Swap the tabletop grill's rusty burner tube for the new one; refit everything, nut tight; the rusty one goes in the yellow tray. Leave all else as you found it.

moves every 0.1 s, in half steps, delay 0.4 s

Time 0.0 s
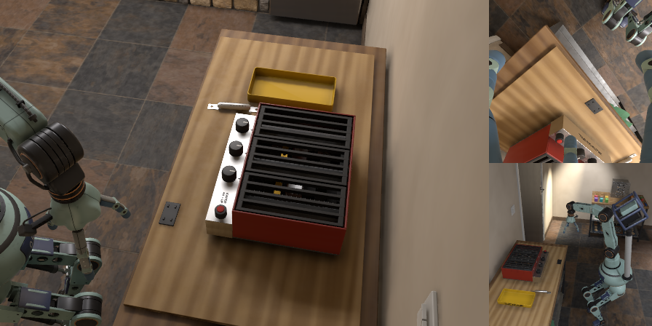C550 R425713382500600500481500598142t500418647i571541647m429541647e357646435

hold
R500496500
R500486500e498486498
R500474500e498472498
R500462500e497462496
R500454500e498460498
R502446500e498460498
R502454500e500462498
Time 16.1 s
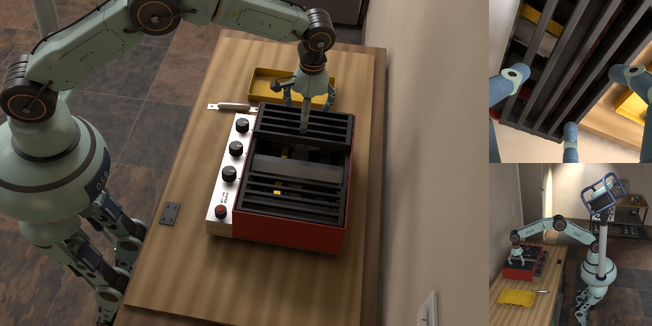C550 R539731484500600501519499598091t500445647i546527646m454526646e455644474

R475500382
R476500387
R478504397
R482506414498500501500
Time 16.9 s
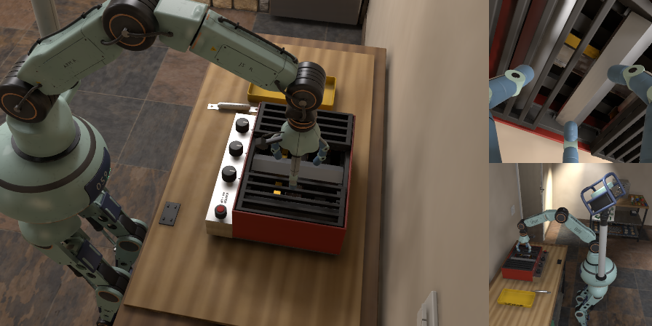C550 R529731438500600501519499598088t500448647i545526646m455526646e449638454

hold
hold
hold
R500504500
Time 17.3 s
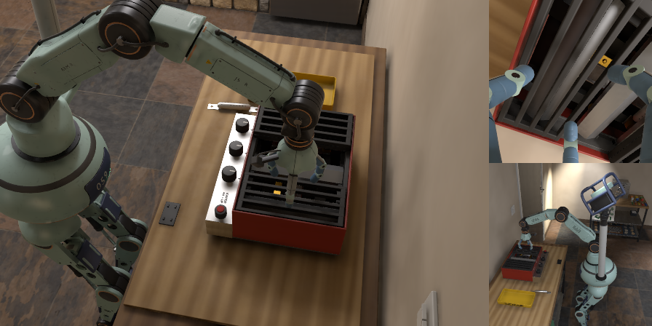C550 R528732429500600501519499598088t500448647i545526646m455526646e449639449

R501512502
R503522501
R503530501
R502534499
R500534500
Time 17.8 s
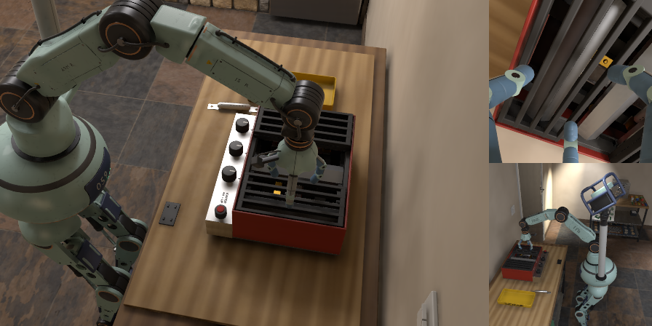C550 R528733429500600500519500598088t500448647i545526646m455526646e449639450

R500526500
R500514500
R500508500
Ri499501501
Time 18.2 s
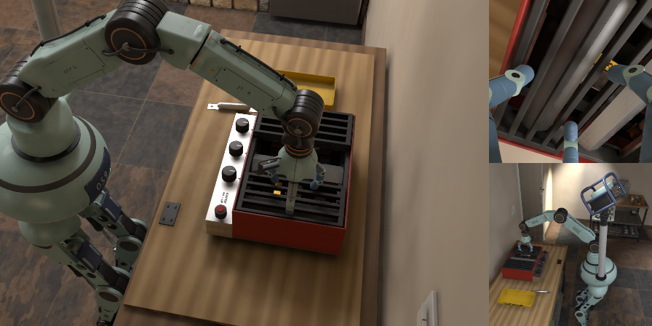C550 R528740429500600501519500598088t500448647i545526646m455526646e451642449

Rt500505500m505498501
hold
Rt500499500i499501500
Rt500499500m504497500
hold
Rt500505500i494498500m505497499
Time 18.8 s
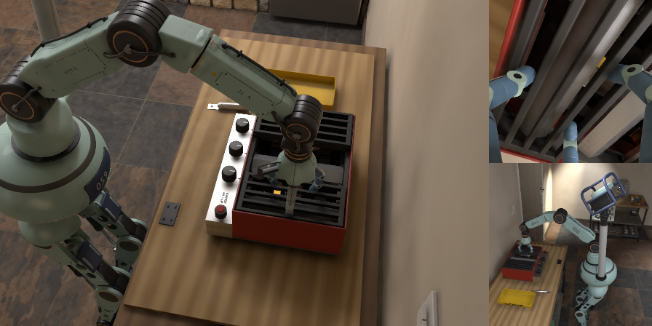C550 R528742429500600501519499598084t500451647i545526647m457525647e452643449

Rt500516498i481490497m519489496
Rt500526494i468482491m531482490
Rt500529492i468480489m533479488
Rt500534490i475478490m527478489
Ri484478492m518477491
Rt500533491i487477493m514476492
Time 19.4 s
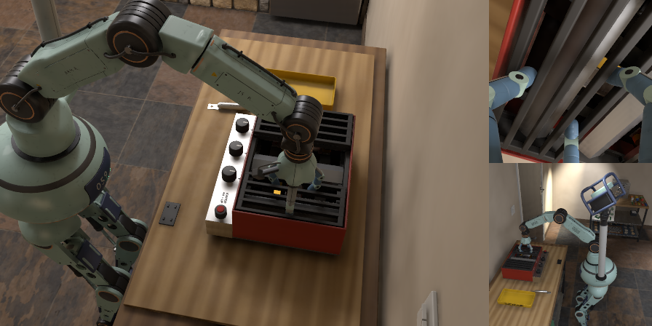C550 R528742429500600501519499598075t500452647i538524646m463524646e452643449

Ri488476493m513475492
R500500500
R500490500i489475493m512474492
R500476500i490475493m511474492
R501452504i491475493m510474492
R502434511m509474492
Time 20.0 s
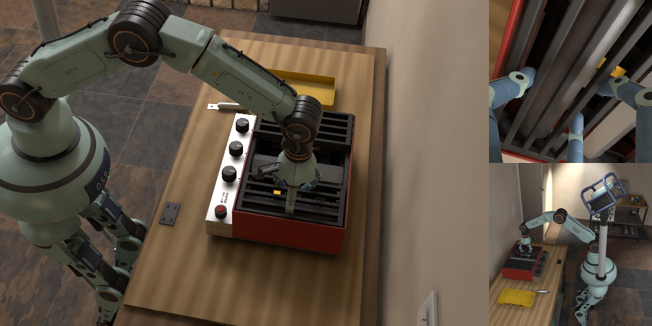C550 R528742429500600500519500598062t500452647i527523645m475523645e452643449

R506436534t500535490i492476493m508474492
R511456560
R516480590i494476493m506474492
R522490614
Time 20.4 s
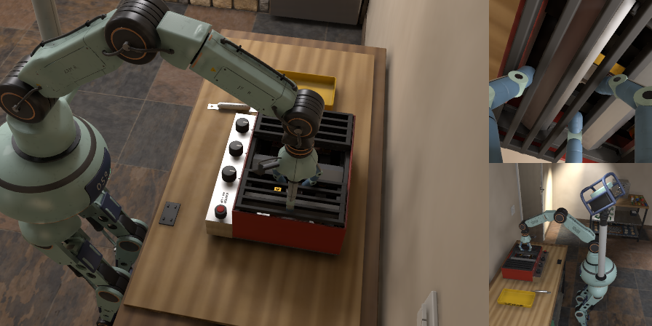C550 R528737429500600501519499598062t500451647i527521645m475521645e451642449

R525494625i495475493m505474493
R525494629497500499500
R523494626
R522494624
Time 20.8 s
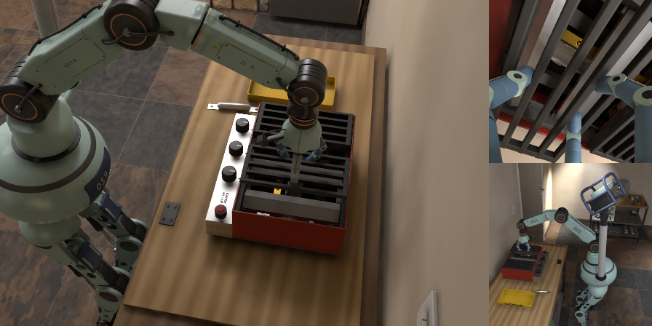C550 R532730448500600501519499598062t500449647i528520645m474520645e450639458

R522494617
R519494598
R512494569
R505494540
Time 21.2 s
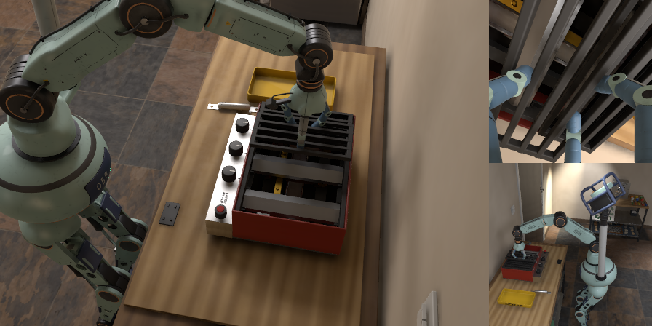C550 R536730472500600499519501598062t500449647i528519645m474519645e453641468

R501494516
R501492504
hold
hold
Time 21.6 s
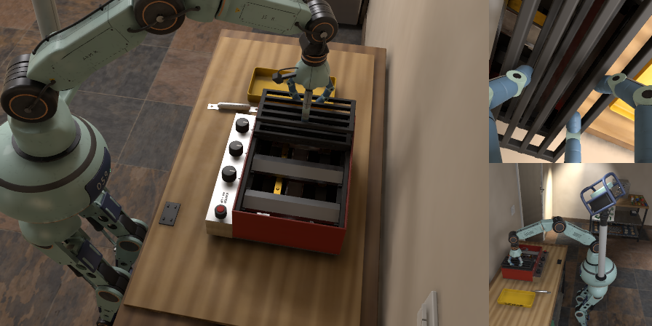C550 R540730491500600499519501598062t500449647i528519645m474519645e456646478

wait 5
R497496499i496476494
R498500501
R499508503
R498512504
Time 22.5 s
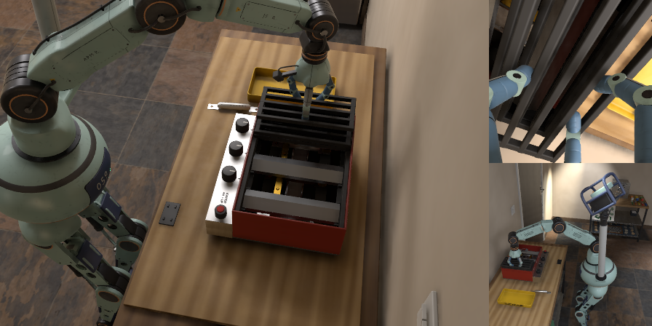C550 R540730493500600500519500598062t500449647i528519645m474519645e457647479

R497516502
R498514501
R500510500
R500506500
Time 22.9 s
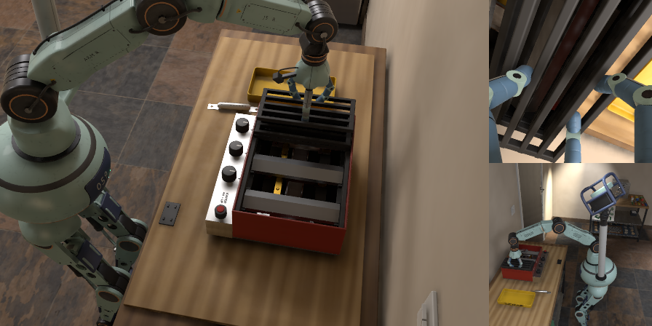C550 R540732493500600500519500598062t500449647i528519645m474519645e457648479

R500506500497500499500
hold
hold
Rt500531493i501482497m500480496
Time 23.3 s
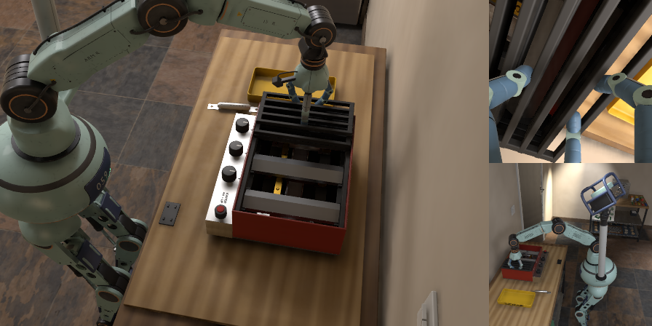C550 R540735493500600500519500598062t500449647i528519645m474519645e458649479

R499514498t500521497i500493500m500491499
Rt500507500i500497500m500496500
R500514500498500501500t500499500i501500500m499500500
R500506500t500497500i503501500m497501500
R500496500t500495500i505502501m495502501
R500476500t500494500i517507502m481508502
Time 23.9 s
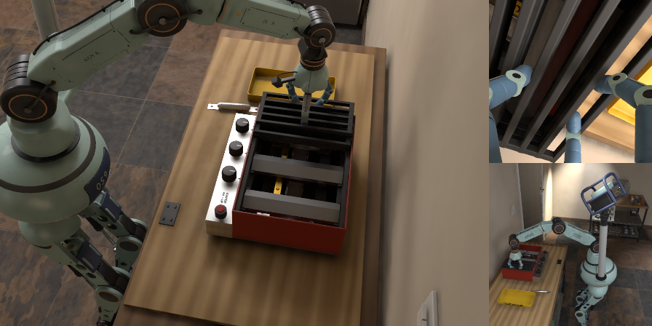C550 R540735493501600500519499598063t500449647i528519645m474520645e458649479

R500458500i519508501m478508501
R498464494t500500499i512505501m486505501
R496480483t500507500i501500500m498499500
R491494461t500508500
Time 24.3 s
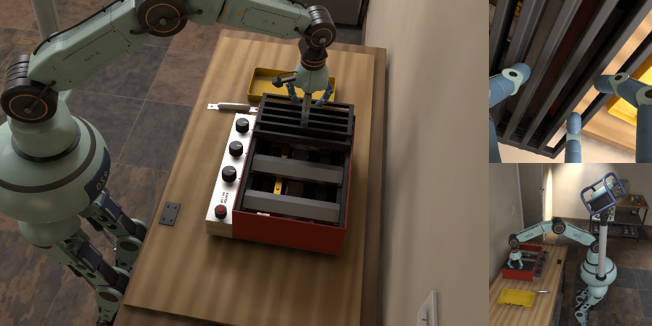C550 R540733493500600500519500598075t500443647i534522646m468522646e457648479

R487500437t500506500i497498500
R483498408t500505500
R479502392t500502500i497498500m503498500
R479510394t500502500i496497500m504498500
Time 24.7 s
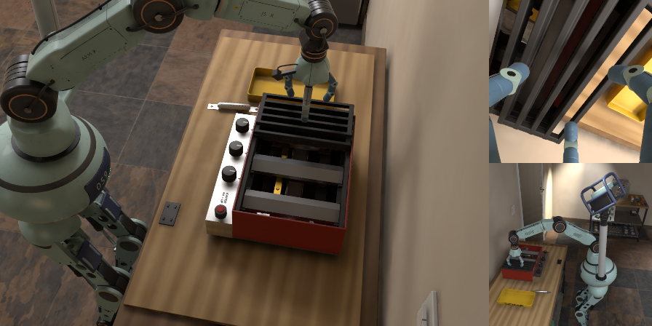C550 R539728489500600500519500598087t500446647i544526646m456526647e455645477

R481524405t500502500i497498500m503498500
R487538432i501500500m499500500
R491548458t500501500i502501500m498501500
R496542479500500500500
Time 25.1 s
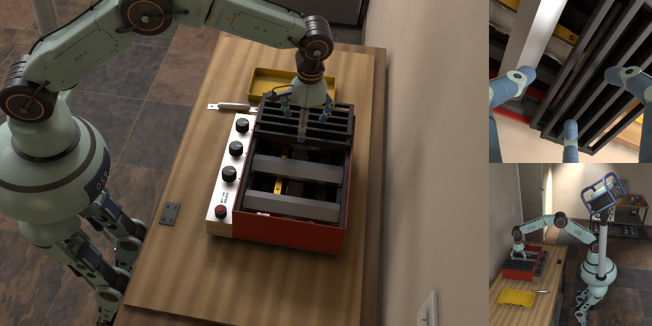C550 R536729470500600500519500598081t500450647i541524646m458524647e453641470

R499526496
R500512500
hold
hold
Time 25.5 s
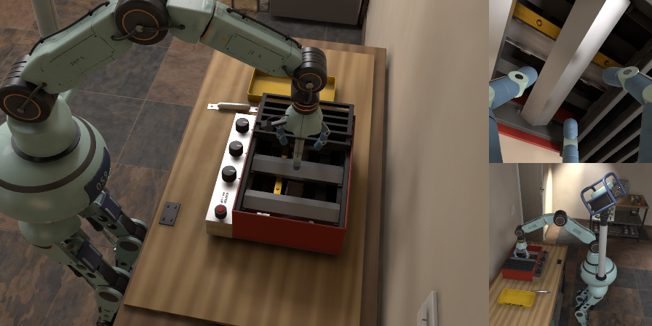C550 R533737457500600500519500598079t500452647i541524646m459524647e453641463

hold
hold
R501500502
R503500501
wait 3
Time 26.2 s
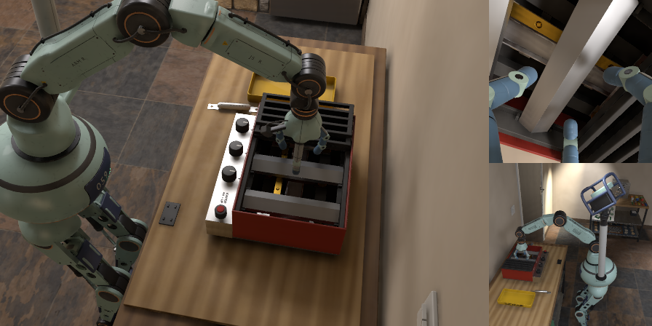C550 R533739457500600500519500598080t500452647i541524646m458524647e454642462

R500504500
R500512500
R500522500
R500530500
R498534501
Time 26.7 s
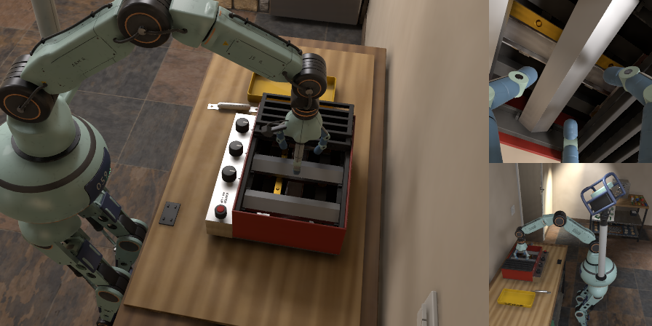C550 R533740457500600500519500598080t500452647i541524646m458524647e454642462

R500532500
R500524500
R500516500
hold
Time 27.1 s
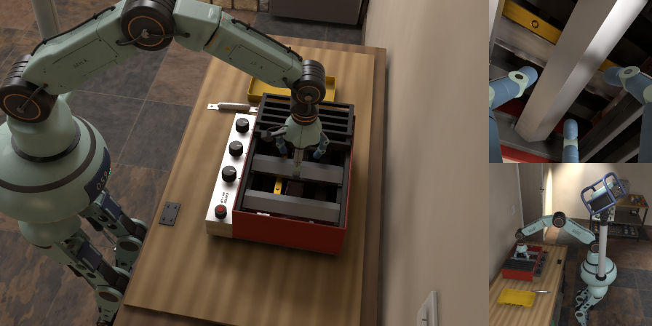C550 R533745457500600500519500598080t500452647i541524646m458524647e455644462

hold
Rt500505500i496498500m504497500
hold
Rt500505500i496498500m504498500
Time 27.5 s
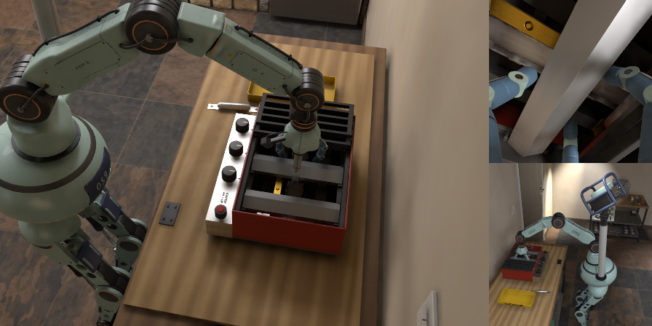C550 R533750457500600500519500598080t500452647i541524646m458524647e456646462

Rt500499500i496497500m504498500
Rt500499500i501500500m504497500
Ri501500500m504497500
Rm504497500
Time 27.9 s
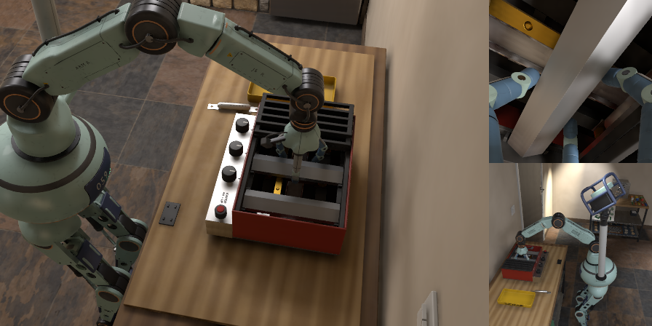C550 R533749457500600500519500598074t500455647i538523646m461523647e456646462

Rm504497500
Rt500506499i493496499m507496498
Rt500519496i478487494m520488493
Rt500530491i466480486m532480485
Rt500533489i468479484m531478483
Rt500538486i477478487m524476485
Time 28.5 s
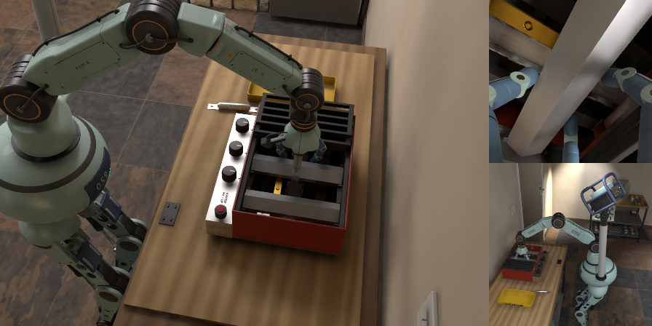C550 R533749457500600500519500598072t500453647i538522646m465521647e456646462

Rt500538487i488479492m514476490
Rt500537488i492478493m510475491
Ri492477493
Ri492476492m509474490
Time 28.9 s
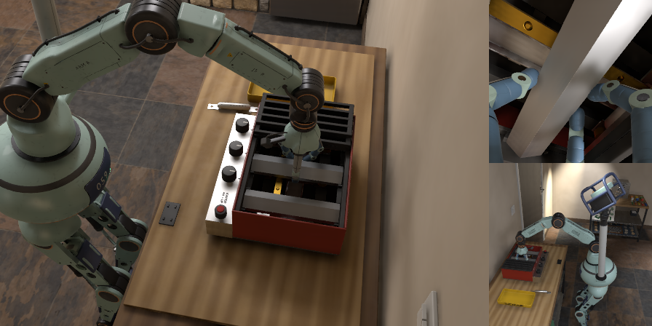C550 R533750457500600500519500598045t500455646i515518641m485518641e456646462

hold
R500496500t500537487i494476492m508473490
R500492500i495475492m507472490
R499482498i496475493m506472491
R499470498i497475493m505472491
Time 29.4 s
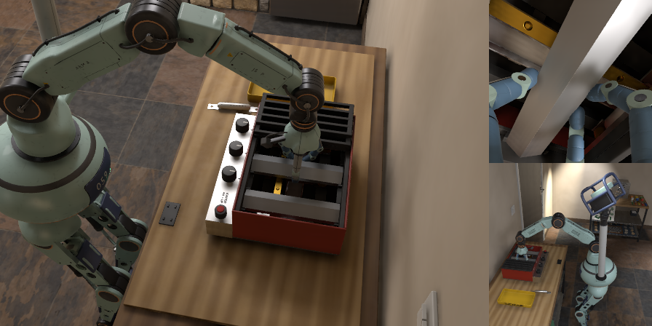C550 R533749457500600500519500598046t500454647i516517642m485518642e456646462

R499454498i498475493m504472491
R500442500m503472491
R497438502500502500500i499475493m502472492
R491444504501506502500
